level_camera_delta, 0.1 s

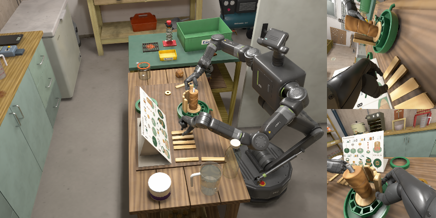R 136 1153 1470, 6 69 -72, -100 -1 -9, 9, tips 16 30 124, 16 63 126, 7 45 63, -10 43 55, -22 42 51. L 69 1214 1191, -53 85 -5, 9 0 -100, 16, tips 15 -25 124, 15 -69 125, 7 -43 74, -10 -40 66, -22 -39 60. Base. Camera 1286, -2 66 75, 100 4 0

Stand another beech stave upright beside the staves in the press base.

R501505499502500500491t501514496i502485495m500500501r500500500l501499501 L500513501500500500501t500500500i500500500m500500500r500500500l500500500 B500500500
